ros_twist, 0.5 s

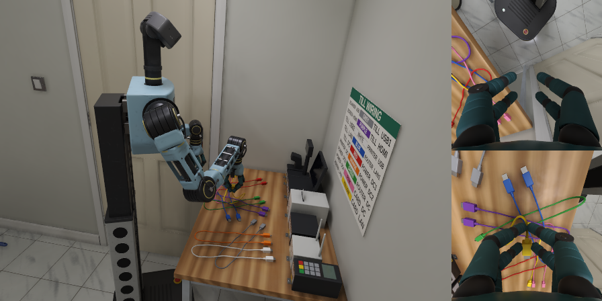R 387 -22 109, 0 0 -100, -93 36 0, 0, tips 19 -7 130, 19 8 130, -19 14 130, -19 -14 130. L 245 226 98, 0 0 -100, -65 76 0, 30, tips 19 23 131, 19 -23 131, -19 -23 131, -19 23 131. Base. Camera 51 -1079 798, 24 88 -41, 97 -24 6

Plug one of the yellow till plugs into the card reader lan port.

right_twist: {linear: {x: -0.002, y: -0.001, z: 0.001}, angular: {x: 0.00, y: 0.00, z: 0.00}}
right_gripper: {position: 0.000}
right_thumb: {thumb_x: 0.000, thumb_y: 0.000, thumb_z: 0.000}
right_index: {index_x: 0.000, index_y: 0.000, index_z: 0.000}
right_middle: {middle_x: 0.000, middle_y: 0.000, middle_z: 0.000}
right_ring: {ring_x: 0.000, ring_y: 0.000, ring_z: 0.000}
left_twist: {linear: {x: -0.002, y: -0.001, z: 0.001}, angular: {x: 0.00, y: 0.00, z: 0.00}}
left_gripper: {position: 0.030}
left_thumb: {thumb_x: 0.000, thumb_y: 0.000, thumb_z: 0.000}
left_index: {index_x: 0.000, index_y: 0.000, index_z: 0.000}
left_middle: {middle_x: 0.000, middle_y: 0.000, middle_z: 0.000}
left_ring: {ring_x: 0.000, ring_y: 0.000, ring_z: 0.000}
cmd_vel: {linear: {x: -0.080, y: -0.047}, angular: {z: -0.313}}
